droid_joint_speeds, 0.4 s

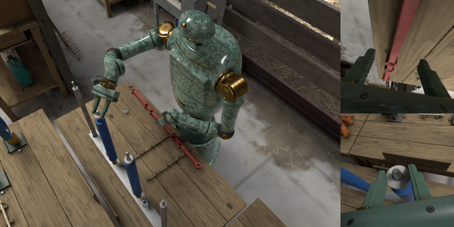R joints 80 22 -53 103 74 -100 -110, 604 -43 495, 71 33 -62, 42 -91 0, 36. L joints 5 11 -53 108 51 -83 -16, 235 -78 79, -2 -58 -81, 100 -4 0, 70. Torso joints 330. Base. Camera 779 697 1443, -36 -46 -81, -79 61 1

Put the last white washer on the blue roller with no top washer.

[-0.15, 0.03, -0.06, 0.04, -0.19, 0.14, -0.04, 0.76, 0.00, 0.00, 0.00, 0.00, 0.00, 0.00, 0.00, 0.36, 0.000, 0.000, 0.000, 0.000]
